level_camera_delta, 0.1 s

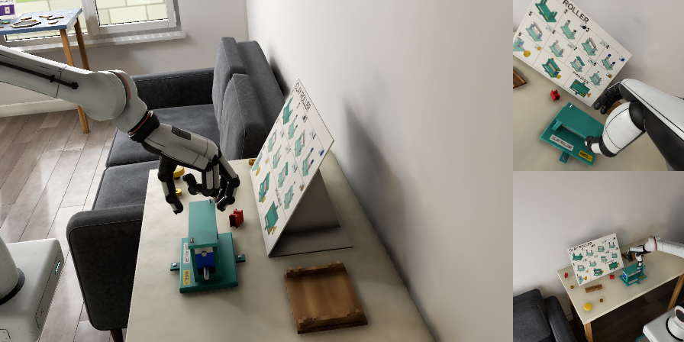R -162 574 1014, 1 100 0, 99 -1 11, 68, tips 21 22 177, 33 111 178, 9 111 178, -14 57 93, -31 56 85. Base. Camera 730, -3 45 89, 100 8 0

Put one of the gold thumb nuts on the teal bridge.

R500497527500494500482t500511500i500489500m500489500r500500499l500500500 B500500500
